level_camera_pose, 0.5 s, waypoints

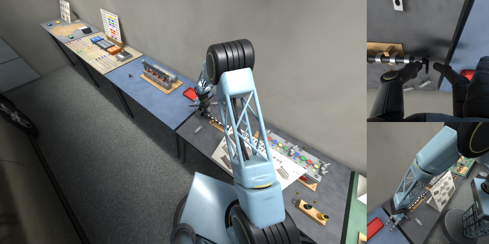R 168 854 719, 17 97 19, -75 0 66, 26, tips 0 -26 176, 30 122 159, 0 23 178, -30 122 160. Base. Camera 939, 0 82 57, 100 0 0
R542714430517597519425500566026t500500500i500500500m500500500r500500500 B500500500

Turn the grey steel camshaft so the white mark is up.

R542714430517597520425500566016t500505500i500503497m500495500r500503497
